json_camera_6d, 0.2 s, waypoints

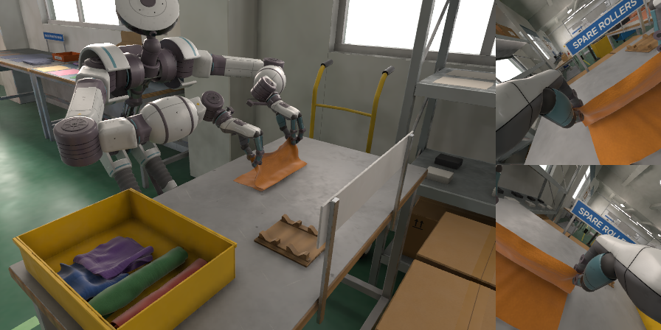R 29 -14 1251, 26 94 22, 78 -7 -62, 0, tips 22 49 153, 32 62 155, 6 59 153. L 184 -100 1437, 24 95 20, -70 3 71, 0, tips 19 -47 153, 31 -61 154, 6 -59 154. Base. Camera 1465, 1 -91 -42
{"right": {"position": [0.029, -0.014, 1.251], "rotation": [0.568, -0.338, 0.750, 0.779, -0.072, -0.623], "gripper": 0.000, "thumb": [0.022, 0.049, 0.153], "index": [0.032, 0.062, 0.155], "middle": [0.006, 0.059, 0.153]}, "left": {"position": [0.184, -0.100, 1.437], "rotation": [-0.673, 0.313, -0.670, -0.699, 0.026, 0.714], "gripper": 0.000, "thumb": [0.019, -0.047, 0.153], "index": [0.031, -0.061, 0.154], "middle": [0.006, -0.059, 0.154]}, "base": [0.000, 0.000, 0.000]}

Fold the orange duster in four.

{"right": {"position": [0.044, -0.026, 1.232], "rotation": [0.568, -0.341, 0.749, 0.796, -0.003, -0.605], "gripper": 0.000, "thumb": [0.025, 0.077, 0.141], "index": [0.029, 0.042, 0.145], "middle": [0.007, 0.053, 0.149]}, "left": {"position": [0.200, -0.110, 1.418], "rotation": [-0.673, 0.307, -0.673, -0.716, -0.043, 0.697], "gripper": 0.000, "thumb": [0.025, -0.077, 0.141], "index": [0.028, -0.041, 0.145], "middle": [0.007, -0.051, 0.149]}, "base": [0.000, 0.000, 0.000]}
